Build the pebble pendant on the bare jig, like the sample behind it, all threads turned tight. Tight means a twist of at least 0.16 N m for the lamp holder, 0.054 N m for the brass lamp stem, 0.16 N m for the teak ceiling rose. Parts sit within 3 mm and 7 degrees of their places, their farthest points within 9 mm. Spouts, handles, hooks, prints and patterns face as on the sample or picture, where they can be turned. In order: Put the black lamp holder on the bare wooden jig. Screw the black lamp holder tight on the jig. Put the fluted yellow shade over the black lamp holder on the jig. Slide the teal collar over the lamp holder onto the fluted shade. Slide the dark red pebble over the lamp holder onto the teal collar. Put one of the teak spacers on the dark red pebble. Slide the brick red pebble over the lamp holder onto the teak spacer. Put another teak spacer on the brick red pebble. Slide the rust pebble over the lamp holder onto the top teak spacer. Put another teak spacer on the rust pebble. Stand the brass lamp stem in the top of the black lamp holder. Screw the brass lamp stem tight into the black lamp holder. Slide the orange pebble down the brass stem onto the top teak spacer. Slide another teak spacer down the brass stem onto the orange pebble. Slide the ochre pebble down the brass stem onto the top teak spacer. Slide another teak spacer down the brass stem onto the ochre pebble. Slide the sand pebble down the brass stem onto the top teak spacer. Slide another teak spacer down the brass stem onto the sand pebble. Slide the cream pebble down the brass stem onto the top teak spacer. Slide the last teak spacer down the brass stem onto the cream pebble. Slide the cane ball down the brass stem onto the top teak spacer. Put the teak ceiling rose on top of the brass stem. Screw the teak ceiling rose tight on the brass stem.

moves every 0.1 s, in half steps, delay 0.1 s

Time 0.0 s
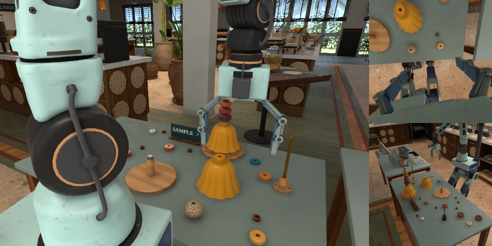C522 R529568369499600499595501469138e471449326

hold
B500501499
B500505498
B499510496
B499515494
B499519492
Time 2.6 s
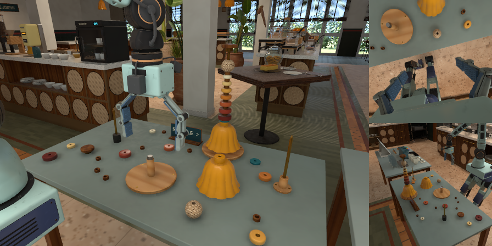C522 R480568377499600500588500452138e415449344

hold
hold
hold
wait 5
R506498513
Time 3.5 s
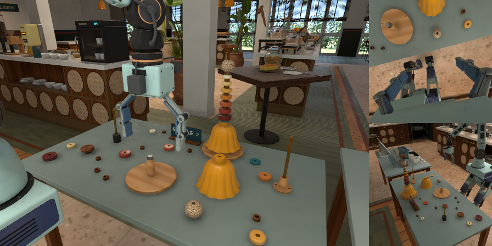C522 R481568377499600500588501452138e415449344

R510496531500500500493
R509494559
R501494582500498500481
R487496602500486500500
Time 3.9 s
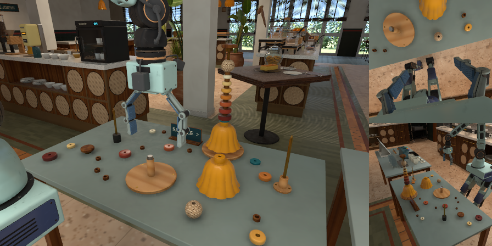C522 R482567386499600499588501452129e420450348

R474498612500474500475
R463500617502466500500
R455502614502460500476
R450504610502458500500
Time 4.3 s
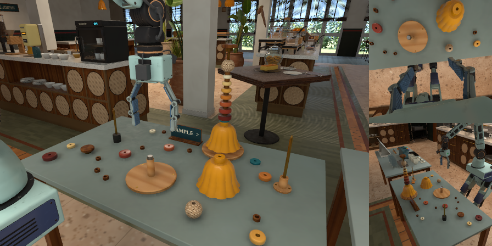C522 R476567410499600499596500471099e426451356

R448506607502456500477
R444508609502454500500
R442508607502456500476
R439510605502458500500
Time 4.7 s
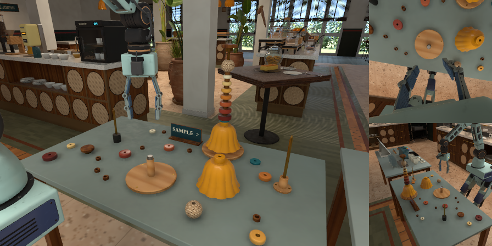C522 R464568433500600499600500504070e430455367

R439510603502458500476
R439512603502458502500
R437514602500458502489
R437516602500462500500
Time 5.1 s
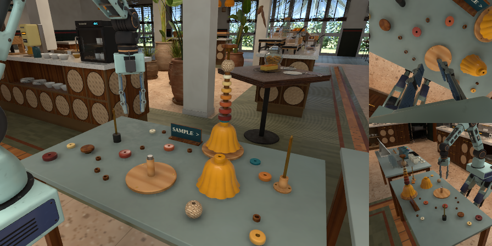C522 R451570455499600499594501535040e434462382

R435516604502464500500
R437518604502466500500
R437520602502468500500
R435522604502472500500
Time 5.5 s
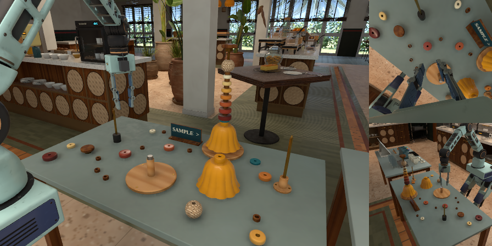C522 R437574478500600498581501559040e433474399

R437522602502478500500
R437524602504484500500
R441526597504490502500
R450524588
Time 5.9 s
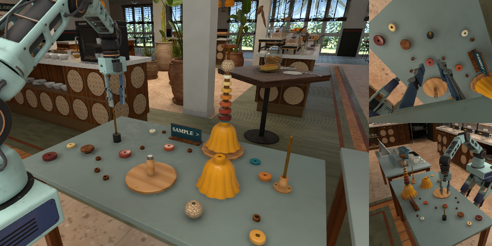C522 R423579500500600498571501571040e426493417

R460522573502498500500
R472516552
R483510532
R494502515
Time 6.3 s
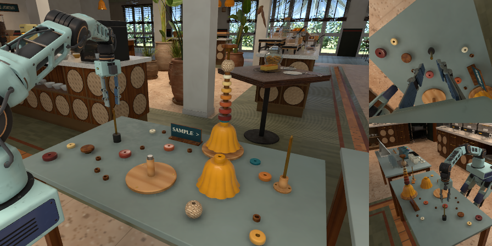C522 R415584513500600498569501572040e418511427

R499500506
hold
hold
hold
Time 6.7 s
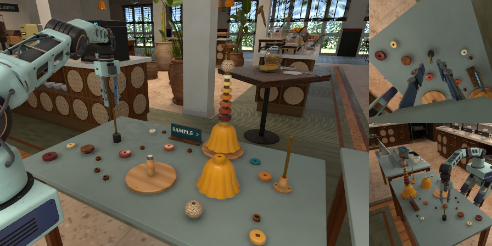C522 R415584514500600499570501572040e417512427

R506512497
R508532497
R508560499
R502582500
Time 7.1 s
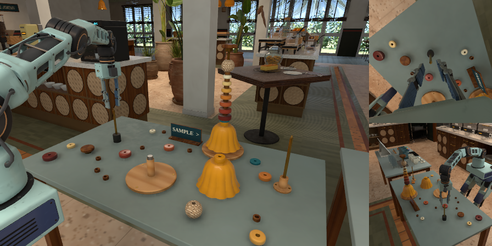C522 R416589514500600499570501572040e419512427

R500596500
R500594502
R500586500
R500572502
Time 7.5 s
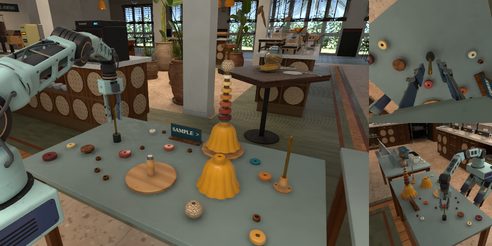C522 R416609514500600499570501572040e420520429

R500548502
R500530500
R500512500
R500504500
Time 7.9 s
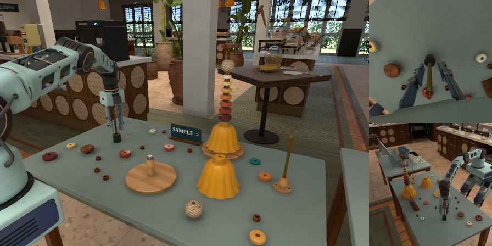C522 R416618514500600499570501572040e420524430

hold
R500500500500500500460
hold
hold
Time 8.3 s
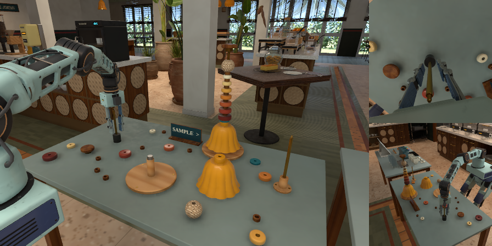C522 R416618514500600499570501572035e420524430

hold
hold
hold
hold
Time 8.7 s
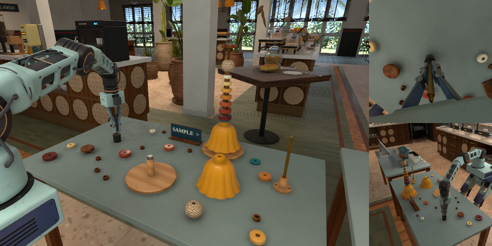C522 R416618514500600499570501572009e420524430

hold
hold
hold
R506486497
R513472490500498500500
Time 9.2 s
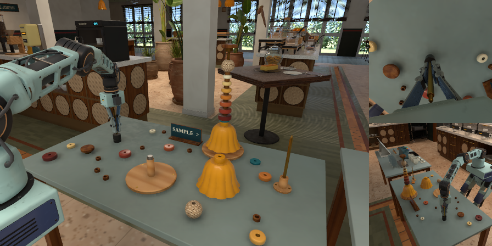C522 R416618514500600499570501572008e420523429

R531454470500490500500
R546446446500478500500e554402464
R556444427500464500500e567394448
R561450415498454500500
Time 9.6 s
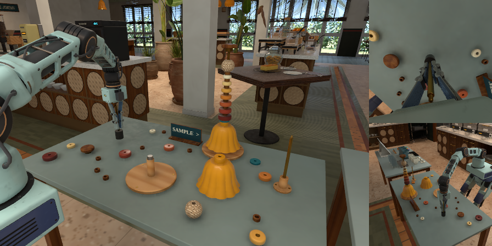C522 R424609506500600500561500579008e430504422

R560458409496450500500
R562462404496446500500
R561466402498444500500
R561470400498444500500
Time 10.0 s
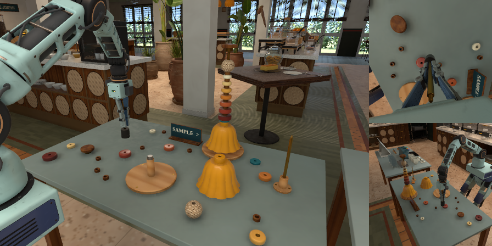C522 R437600486500600500526500596008e442486406

R559474403498446500500
R559478403496446500500
R559480403496446500500
R561482400498444500500
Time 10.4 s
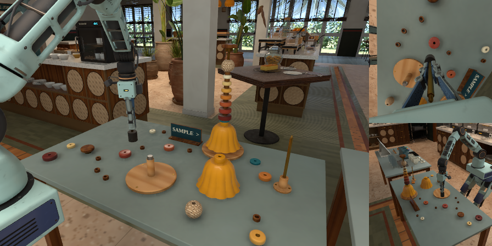C522 R450594465500600500486500599008e451475389

R559484401498444500500
R558488405498448500500
R553494416498456500500
R545498433498464500500
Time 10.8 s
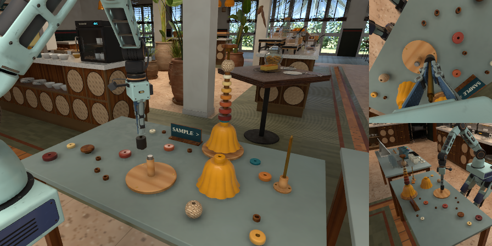C522 R462591444500600500449500586008e456468372

R531500454498478500500
R519500472498488500500
R509500487
hold
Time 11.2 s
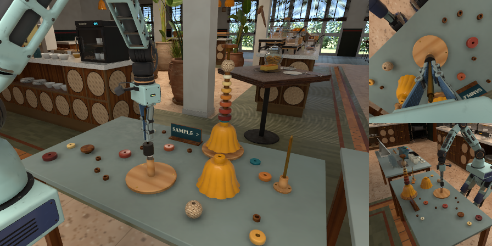C522 R468591435499600499436500577008e457467367

hold
hold
hold
R500502502
R501506506
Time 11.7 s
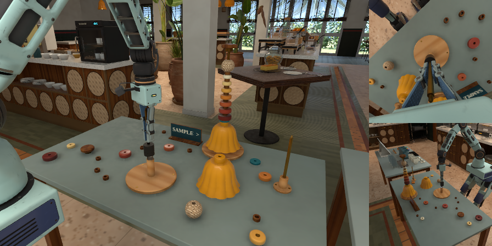C522 R468591435499600499436500577008e458468367

R501508506
R500508504502500500500
R500508500
R500506500
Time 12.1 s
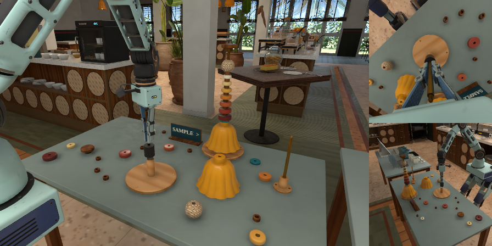C522 R468593436499600500436500577008e458469368

R500506500
R500506500
R500498500500500500500
R500498498
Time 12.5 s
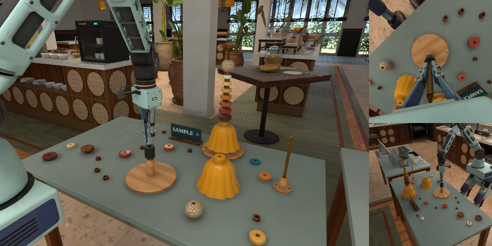C522 R469594437500600500436499577008e459469368

hold
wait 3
R500498496498504500500
R500500496498528502500
R500502496500558502500
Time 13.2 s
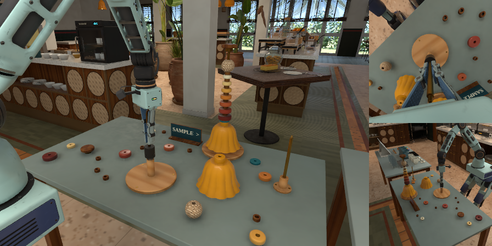C522 R469594437499600500443500582008e458469369

R500502496500586500500
R498502496498602500500
R498502498498608500500
R498502498500608500500
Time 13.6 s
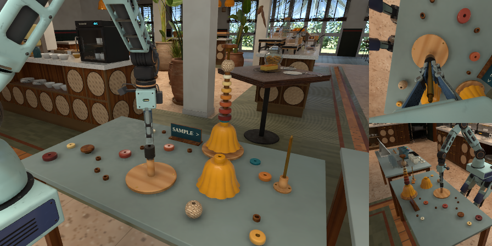C522 R469594436499600500510500599008e452466372

R498502500500608500500
R498502500500610500500
R498502502500610500500
R498502502500608502500
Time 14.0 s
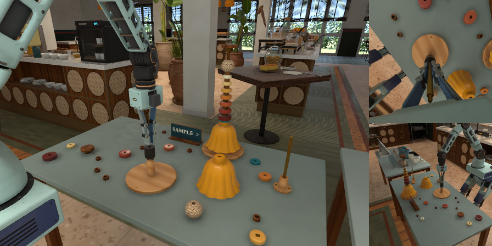C522 R469594436499600500579501561008e446464376

R498502502500608500500
R498502504500610500500
R500502504500608500500
R500502504502608500500
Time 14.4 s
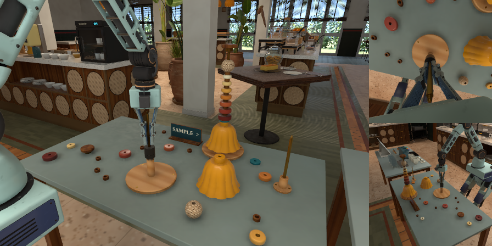C522 R468595435499600499599501485008e440463379

R500502504502608500500
R502502504500608500500
R502502504500608500500
R504502504500608500500
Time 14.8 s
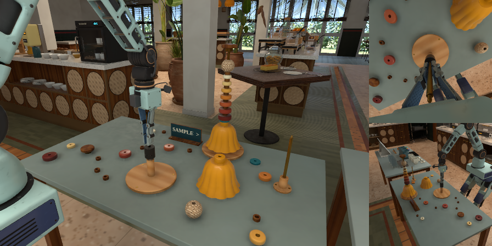C522 R468595436499600499558500418008e435463383

R504502504502610498500
R504502504500610498500
R506502501500608498500
R506502501500608498500
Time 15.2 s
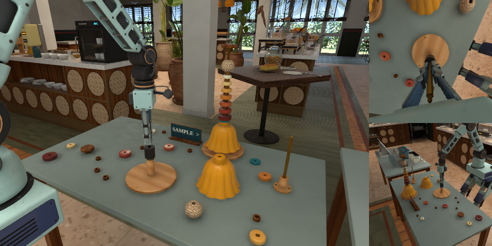C522 R468595436499600499480499402008e429464386

R506502499500610498500
R506502499500610500500
R506502499500610500500
R504502498500610498500
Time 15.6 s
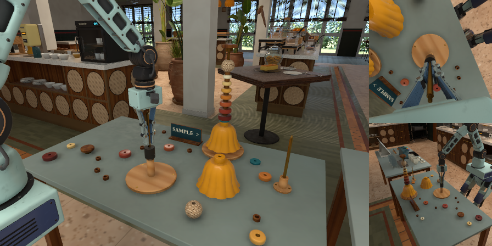C522 R468595437499600500415499447008e424465390

R504502498498610498500
R504502496498608500500
R502502496498608500500
R502502496498604500500
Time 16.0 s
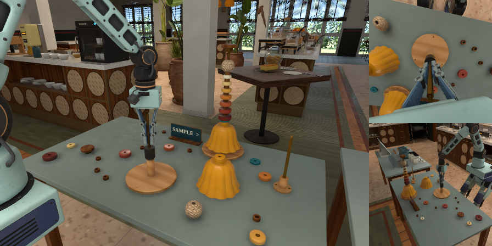C522 R469595437500600500403500525008e418467394

R500502496498594500500
R500502496498576500500e468516524
R498498496498542500500e472514519
R498494498498514500500
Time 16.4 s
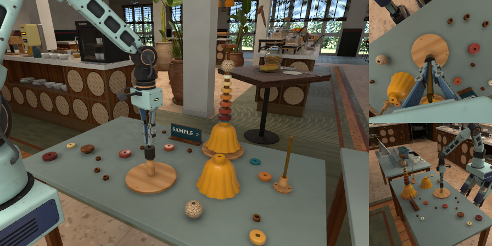C522 R469595437500600500430500572008e412469398

Re491502505
hold
hold
hold
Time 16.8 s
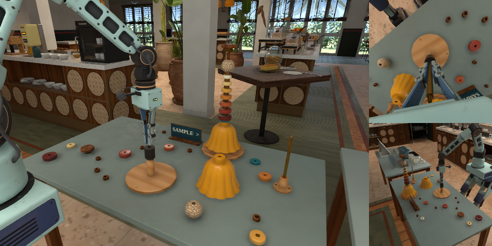C522 R469595437500600500431500573008e411470399

R500498498500500500500
hold
hold
hold
R500498500500500500500
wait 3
R500500500500500500532
hold
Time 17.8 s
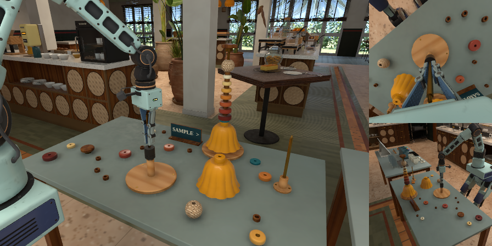C522 R469595437500600500432500573009e411470399

hold
hold
hold
hold
